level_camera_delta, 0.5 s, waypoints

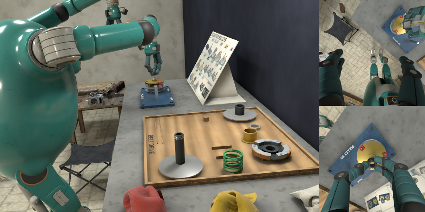R -50 326 1411, 1 100 1, 59 -1 81, 11, tips 0 -15 145, 12 13 147, -12 13 147. L -223 157 1469, 0 100 0, 66 0 -75, 126, tips 0 75 145, 12 -74 147, -12 -74 147. Base. Camera 441, -2 34 94, 100 7 0

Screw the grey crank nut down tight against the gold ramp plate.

R500503500500500500489t500506498i500495498m500495498 L500500500 B500500500
